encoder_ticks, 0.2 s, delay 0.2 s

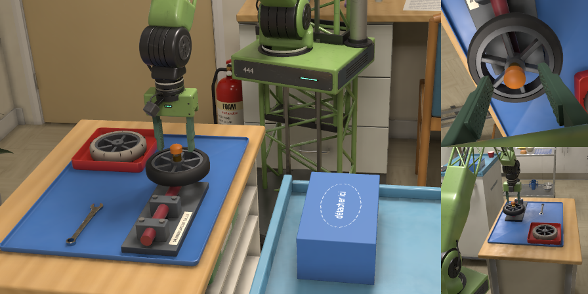R joints -8 39 106 1 34 -10, 825 105 868, 1 1 -100, 30 -95 -1, 62. Torso joints 575. Base. Camera 2040 1010 1600, -75 -49 -44, -52 85 -6
1960,2493,3258,2056,2437,1931,62,575,0,0,2048

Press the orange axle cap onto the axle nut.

1961,2439,3229,2055,2520,1932,104,576,0,0,2048
